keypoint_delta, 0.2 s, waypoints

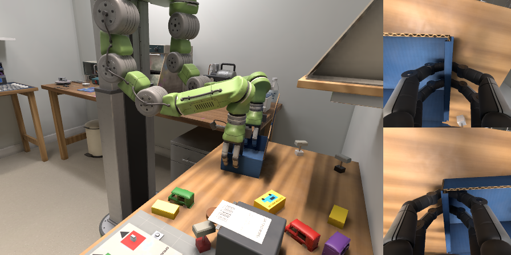R 155 380 698, 1 100 2, 42 -3 91, 3, tips 18 -12 145, 18 7 145, -18 8 145, -18 -11 146. L 265 384 876, 1 100 1, 40 -1 92, 4, tips 19 10 142, 18 -9 140, -18 -9 140, -18 10 142. Base. Camera 1199, 1 34 94, 100 -3 0

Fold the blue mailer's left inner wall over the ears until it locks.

R501500501501500505497500497t500524486i500470482m501470482r501541470 L501501503498499495502499503t500488494i500514494m500513495r500479489 B500500500
